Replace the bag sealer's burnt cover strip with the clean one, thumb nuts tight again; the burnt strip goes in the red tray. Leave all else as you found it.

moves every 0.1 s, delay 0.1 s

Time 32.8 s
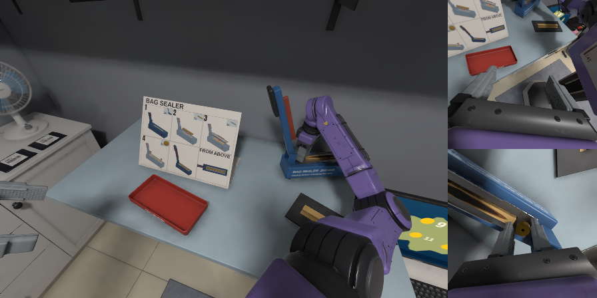C540 R576629394500600500431500427033e595605317 L422571296569562538550497414094e383553192

R500501500
R500501500500496500483
R500502501500476500500
R501502502500454499500e508484500
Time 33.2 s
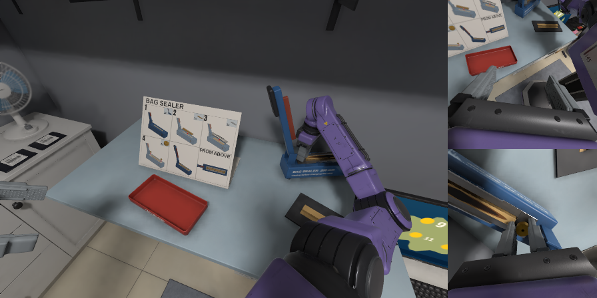C540 R576629394500600500433500426025e595605317 L422571296569562538550497414094e383553192

R501502503500437499500
R501502504499431499500
R500502504499429499500
R500502504499429499500
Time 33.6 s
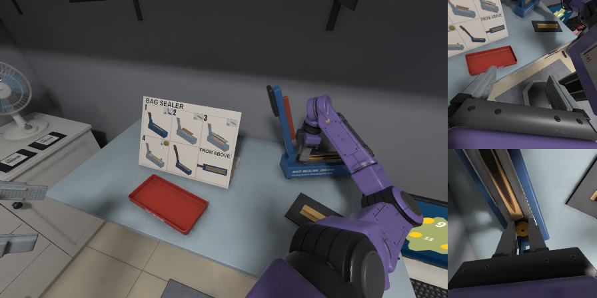C540 R577629395500600500498500400024e597600317 L422571296569562538550497414094e383553193

R499502504500430500500
R498502503500434500500
R499502503500453500500
R499502502500480500510
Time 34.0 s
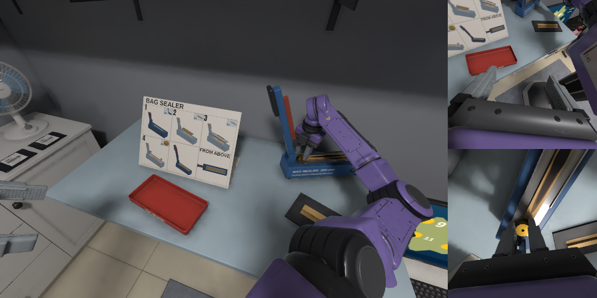C540 R576629396500600500572500430024e599595317 L422571296569562538550497414094e383553193

R500502500500516500509
R501502499500545500500
R502501497500563500500e497510499
R502501496500569500500
